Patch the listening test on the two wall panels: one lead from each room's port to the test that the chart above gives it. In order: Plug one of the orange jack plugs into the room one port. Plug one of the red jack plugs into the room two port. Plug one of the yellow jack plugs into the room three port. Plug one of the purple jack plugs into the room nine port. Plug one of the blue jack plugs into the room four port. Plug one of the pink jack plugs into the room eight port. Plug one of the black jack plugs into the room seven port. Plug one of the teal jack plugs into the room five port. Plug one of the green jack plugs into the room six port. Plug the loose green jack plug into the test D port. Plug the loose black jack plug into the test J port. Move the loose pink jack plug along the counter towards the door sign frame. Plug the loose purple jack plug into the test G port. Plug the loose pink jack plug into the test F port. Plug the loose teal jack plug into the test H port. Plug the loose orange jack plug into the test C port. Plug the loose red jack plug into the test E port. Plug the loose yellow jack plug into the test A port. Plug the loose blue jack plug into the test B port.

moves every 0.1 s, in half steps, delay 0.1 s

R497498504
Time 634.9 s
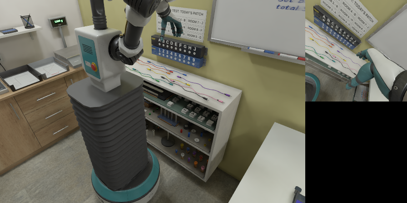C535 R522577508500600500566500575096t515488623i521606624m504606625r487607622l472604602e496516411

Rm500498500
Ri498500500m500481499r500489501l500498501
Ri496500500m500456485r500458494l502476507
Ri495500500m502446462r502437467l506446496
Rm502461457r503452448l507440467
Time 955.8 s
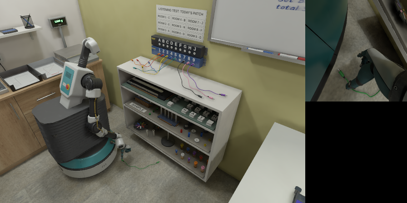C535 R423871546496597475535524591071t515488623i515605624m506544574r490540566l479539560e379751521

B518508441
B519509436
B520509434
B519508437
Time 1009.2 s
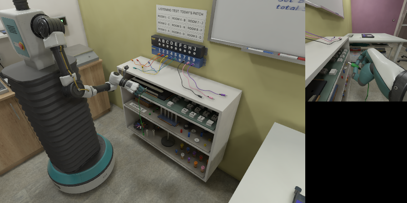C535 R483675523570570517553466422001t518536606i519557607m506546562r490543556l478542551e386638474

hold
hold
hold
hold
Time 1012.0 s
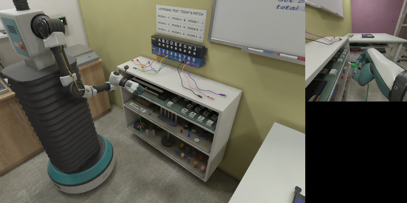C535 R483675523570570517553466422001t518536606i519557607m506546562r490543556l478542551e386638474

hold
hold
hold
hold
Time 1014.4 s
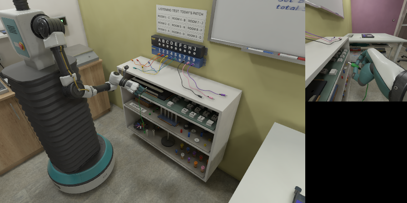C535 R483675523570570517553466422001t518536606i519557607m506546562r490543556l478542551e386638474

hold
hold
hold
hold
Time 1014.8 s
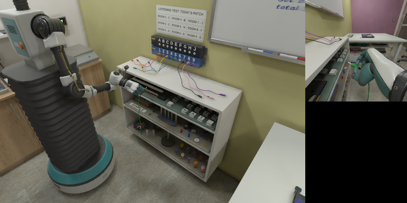C535 R483675523570570517553466422001t518536606i519557607m506546562r490543556l478542551e386638474

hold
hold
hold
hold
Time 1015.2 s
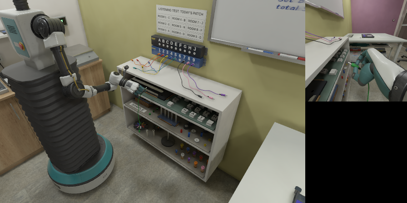C535 R483675523570570517553466422001t518536606i519557607m506546562r490543556l478542551e386638474

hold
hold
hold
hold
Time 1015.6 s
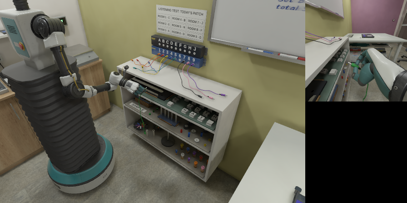C535 R483675523570570517553466422001t518536606i519557607m506546562r490543556l478542551e386638474

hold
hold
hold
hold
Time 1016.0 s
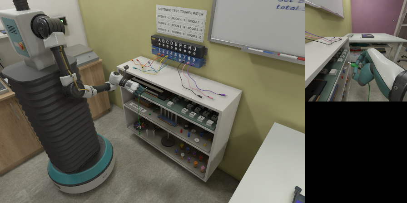C535 R483675523570570517553466422001t518536606i519557607m506546562r490543556l478542551e386638474

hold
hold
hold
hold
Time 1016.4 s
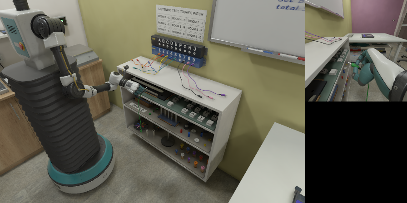C535 R483675523570570517553466422001t518536606i519557607m506546562r490543556l478542551e386638474

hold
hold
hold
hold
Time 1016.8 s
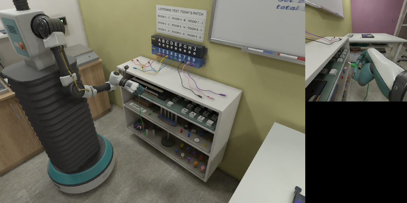C535 R483675523570570517553466422001t518536606i519557607m506546562r490543556l478542551e386638474

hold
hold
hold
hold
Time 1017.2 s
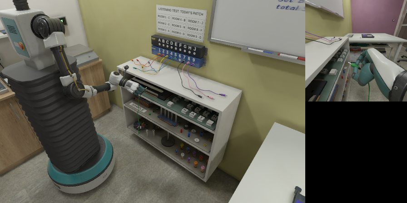C535 R483675523570570517553466422001t518536606i519557607m506546562r490543556l478542551e386638474

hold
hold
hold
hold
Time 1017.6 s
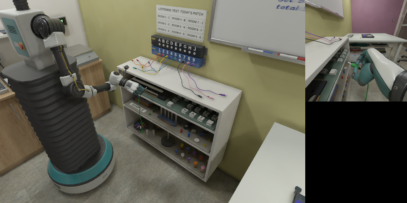C535 R483675523570570517553466422001t518536606i519557607m506546562r490543556l478542551e386638474

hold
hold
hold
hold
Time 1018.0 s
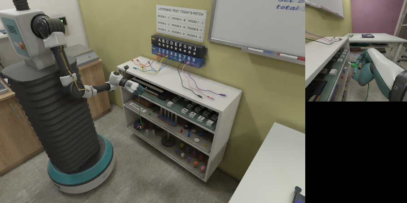C535 R483675523570570517553466422001t518536606i519557607m506546562r490543556l478542551e386638474

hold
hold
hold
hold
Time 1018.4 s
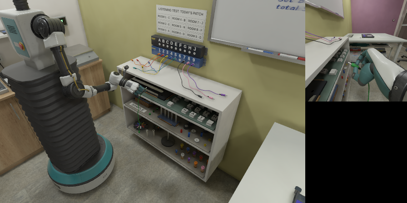C535 R483675523570570517553466422001t518536606i519557607m506546562r490543556l478542551e386638474

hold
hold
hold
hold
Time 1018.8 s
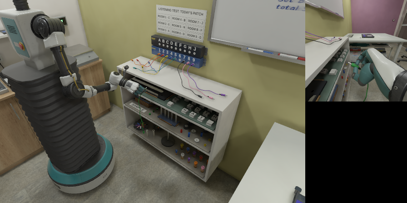C535 R483675523570570517553466422001t518536606i519557607m506546562r490543556l478542551e386638474

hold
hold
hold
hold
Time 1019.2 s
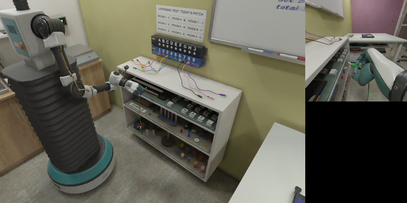C535 R483675523570570517553466422001t518536606i519557607m506546562r490543556l478542551e386638474

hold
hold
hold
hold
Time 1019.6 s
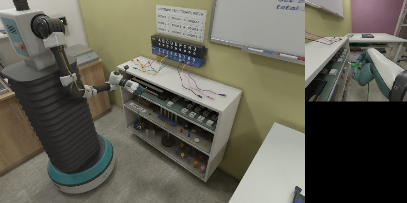C535 R483675523570570517553466422001t518536606i519557607m506546562r490543556l478542551e386638474

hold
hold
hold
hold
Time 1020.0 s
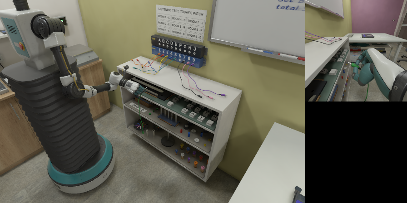C535 R483675523570570517553466422001t518536606i519557607m506546562r490543556l478542551e386638474

R508480499497502495500
R519460497493504491500
R531440496490506486500
R537426495488508484500
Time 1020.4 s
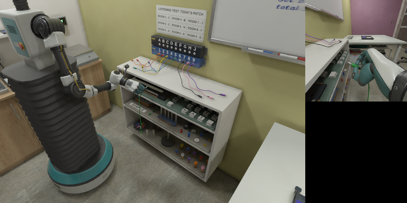C535 R485671522572568515551463422001t518536606i519557607m506546562r490543556l478542551e388638474

R539418493486510482500
R538414491488510482500
R538410491488510482500
R535410493488512482500
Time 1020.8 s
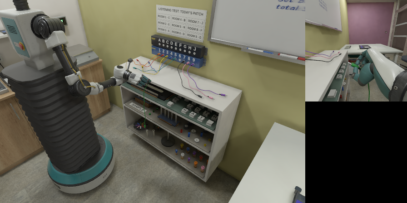C535 R494654520581559504540450423001t518536606i519557607m506546562r490543556l478542551e397635475

R533410492490514483500
R532408490490514483500
R530408490492512483500
R530406490492512483500
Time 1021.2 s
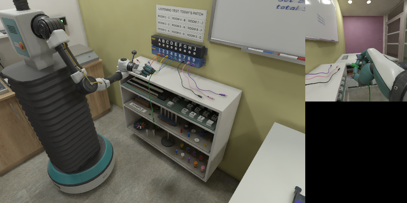C535 R502634517587548492526440424001t518536606i519557607m506546562r490543556l478542551e407632477

R527406492494514485500
R525406491496514485500
R523404491496512485500
R523404491498512488500
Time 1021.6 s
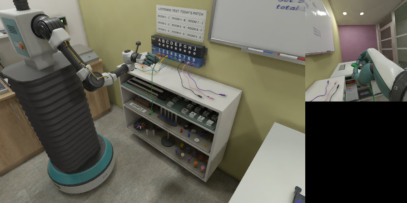C535 R509614515591538482512435425001t518536606i519557607m506546562r490543556l478542551e417626479

R523406493500512488500
R523406493500510488500
R525404495501508492500
R527402496505506495500
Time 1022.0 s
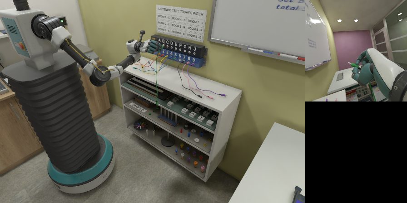C535 R514594513592529474500434425001t518536606i519557607m506546562r490543556l478542551e427620482

R530404502507500495500
R533408509508496497500
R542412518512488502500
R549424529513480508500t501509496
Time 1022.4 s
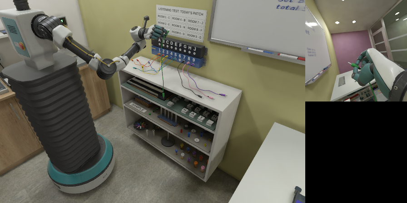C535 R522574513592528474497438422001t518536606i519557607m506546562r490543556l478542551e435612488

R553438542513474510500t502510495i502490494
R552454550513470510500t502512494i502488493
R549466555513468510500t502514493i502486491
R547474557513466510500t502515492i501485490
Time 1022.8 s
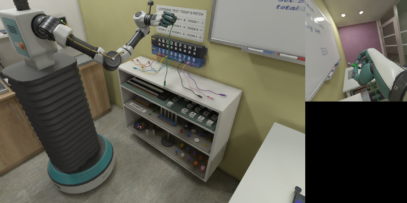C535 R533561521593536493515446417000t518536606i521557607m506546562r490543556l478542551e441605499

R541482554511470510500t502517490i503484488
R532484547509474507500i504484488
R523488538508480503500
R514492528506484503500t502516491
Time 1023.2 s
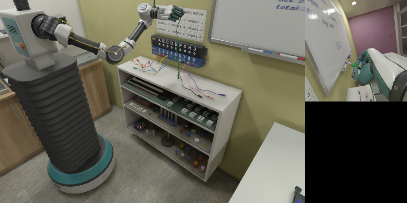C535 R543557533589542516536455418000t518537606i519557608m506546562r490543556l478542551e443600508

R504494515t502514492i503485489
R497494504t501510495i502489492
Rt501506498i502492495
hold
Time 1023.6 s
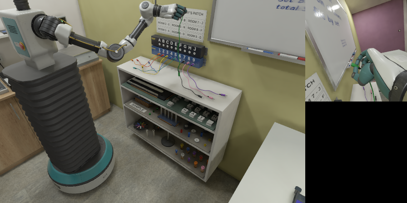C535 R545557538587543523542457420000t518536606i522557607m506546562r490543556l478542551e444599510

Ri496492495
hold
hold
R494496499
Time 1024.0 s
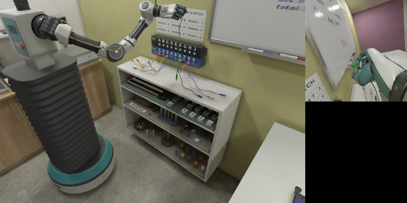C535 R545557538587543523542457420000t518536607i520557608m506546562r490543556l478542551e444599510

hold
hold
hold
hold
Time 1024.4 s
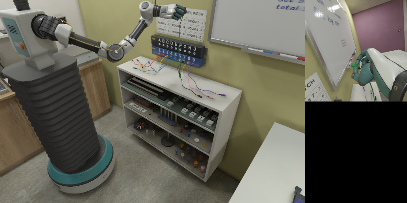C535 R545557538587543523542457420001t518535607i520557608m506546562r490543556l478542551e444599510

Rt502508496i500492495
hold
hold
hold
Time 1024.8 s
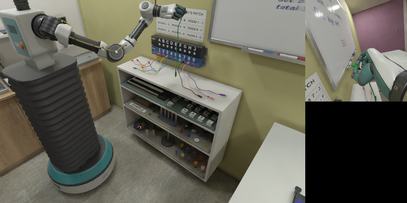C535 R545557538587543523542457420001t519536607i519557607m506546562r490543556l478542551e444599510

hold
hold
hold
hold
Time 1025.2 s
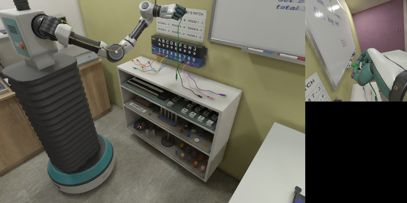C535 R545557538587543523542457420001t519536606i519557607m506546562r490543556l478542551e444599510

B503497498
B510491495
B519483490
B528475485
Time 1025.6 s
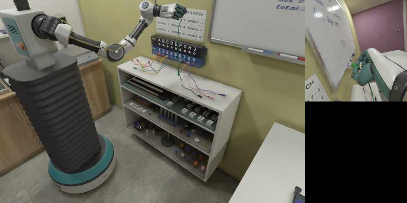C535 R546556536588543523542457420001t519536606i519557607m506546562r490543556l478542551e446599510

B535469482
B539465480
B541462478
B542461477
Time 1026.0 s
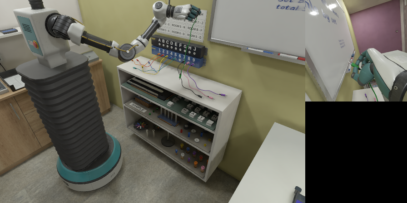C535 R567557530588543518538457418001t519536606i519557607m506546562r490543556l478542551e464599509

B540463478
B536467480
B530472484
R486490498500500498500 B524478488
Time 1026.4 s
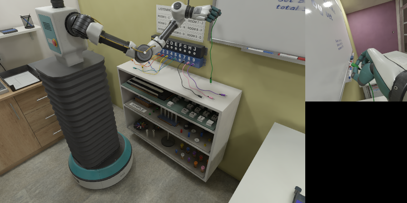C535 R591557521589543512532457415001t519536606i519557607m506546562r490543556l478542551e486599505

Rt500507497 B515487492
B506495496
hold
hold
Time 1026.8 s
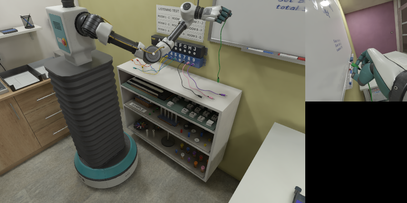C535 R600557516590543510530457415001t519536606i519557607m506546562r490543556l478542551e495599503

hold
hold
hold
hold
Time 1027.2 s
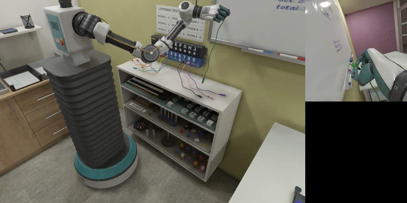C535 R598556516590543510530457415001t519536606i519557607m506546562r490543556l478542551e494599504

hold
hold
hold
hold
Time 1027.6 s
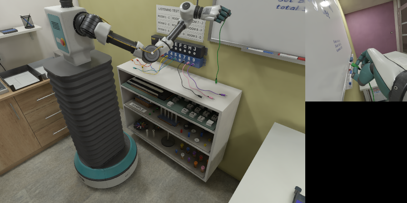C535 R599557516590543510530457415001t519536606i519557607m506546562r490543556l478542551e494599504

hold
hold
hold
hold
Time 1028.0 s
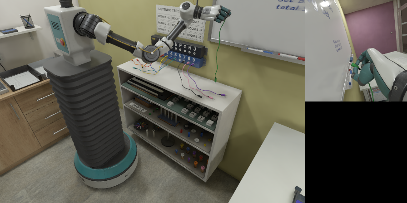C535 R599557516590543510530457415001t519536606i519557607m506546562r490543556l478542551e494599504

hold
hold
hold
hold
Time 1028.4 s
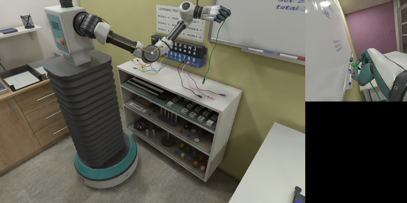C535 R599557516590543510530457415001t519536606i519557607m506546562r490543556l478542551e494599504

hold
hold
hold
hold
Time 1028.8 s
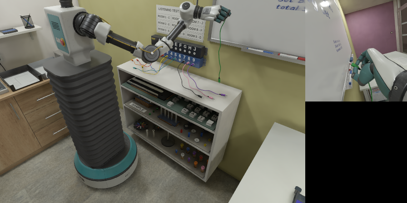C535 R599557516590543510530457415001t519536606i519557607m506546562r490543556l478542551e494599504

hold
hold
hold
Rt499507497
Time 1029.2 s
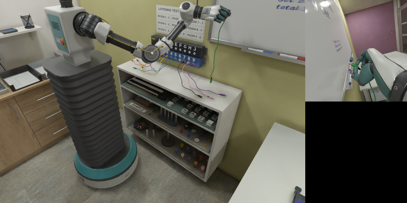C535 R599557516590543510530457415001t519536606i519557607m506546562r490543556l478542551e494599504

hold
hold
hold
hold
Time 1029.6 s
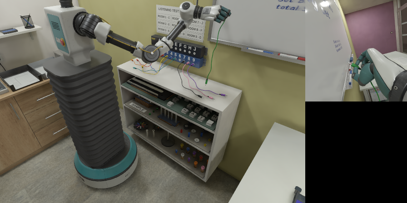C535 R599557516590543510530457415000t517536606i519557608m506546562r490543556l478542551e494599504

hold
hold
hold
hold
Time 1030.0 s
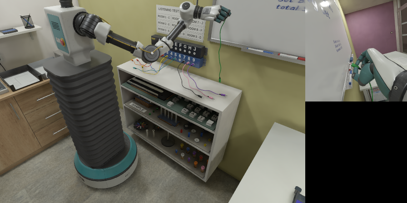C535 R599557516590543510530457415000t517536606i519557608m506546562r490543556l478542551e494599504

hold
hold
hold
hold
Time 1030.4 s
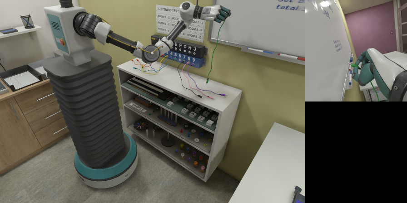C535 R599557516590543510530457415000t517536606i519557608m506546562r490543556l478542551e494599504

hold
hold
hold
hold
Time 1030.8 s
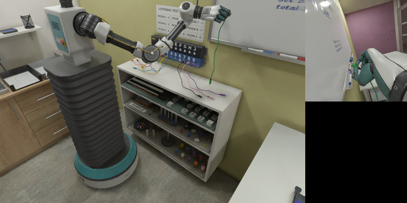C535 R599557516590543510530457415000t517536606i519557608m506546562r490543556l478542551e494599504

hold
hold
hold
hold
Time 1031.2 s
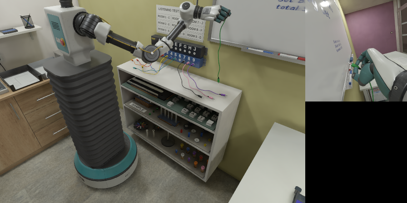C535 R599557516590543510530457415000t517536606i519557608m506546562r490543556l478542551e494599504

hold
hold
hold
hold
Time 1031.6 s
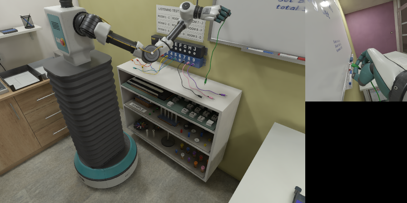C535 R599557516590543510530457415000t517536606i519557608m506546562r490543556l478542551e494599504

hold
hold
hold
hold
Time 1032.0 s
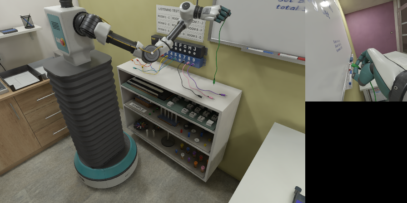C535 R599557516590543510530457415000t517536606i519557608m506546562r490543556l478542551e494599504

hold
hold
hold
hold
